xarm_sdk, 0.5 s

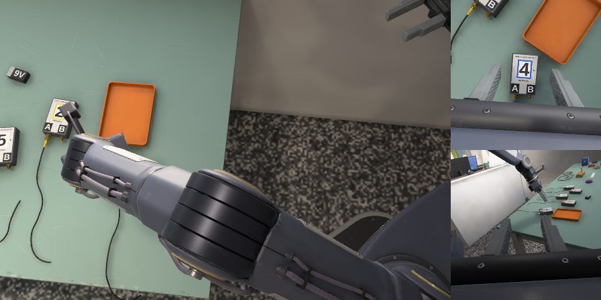R 435 -112 290, 12 99 -6, 99 -13 -10, 40. L 592 438 110, 41 -7 -91, -17 -98 0, 67. Camera 198 406 975, 29 -19 -94, -55 -83 0
right.set_servo_cartesian([434.7, -111.6, 290.3, -122.8, -83.1, 25.7])
right.set_gripper_position(313)
left.set_servo_cartesian([592.3, 438.3, 109.9, -179.7, -24.9, -10.1])
left.set_gripper_position(521)

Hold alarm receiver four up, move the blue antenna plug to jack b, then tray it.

right.set_servo_cartesian([435.0, -111.6, 290.1, -122.9, -83.1, 25.8])
left.set_servo_cartesian([607.5, 435.7, 53.7, -179.7, -24.9, -10.2])
